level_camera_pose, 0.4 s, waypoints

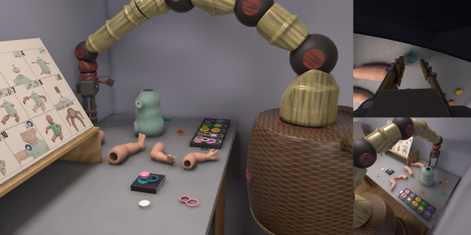R -330 395 1220, 0 100 -1, -2 1 100, 48. Base. Camera 437, 0 29 96, 100 1 0
R418599555500600499498501600048 B500500500

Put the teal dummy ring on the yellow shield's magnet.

R417604555500600500493500600026
